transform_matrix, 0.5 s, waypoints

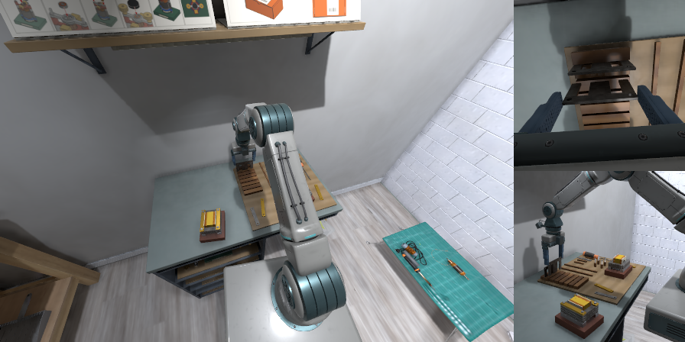R 673 91 109, 2 1 -100, 14 -99 -1, 96. Base. Camera 3 136 748, 67 -11 -73, -17 -99 0
matrix: 0.990 0.142 0.018 0.673 0.142 -0.990 0.008 0.091 0.019 -0.006 -1.000 0.109; gripper: 0.096
base: 0.000 0.000 0.000

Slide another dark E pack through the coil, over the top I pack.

matrix: 0.949 0.151 0.276 0.575 0.143 -0.988 0.051 0.207 0.280 -0.009 -0.960 0.094; gripper: 0.093
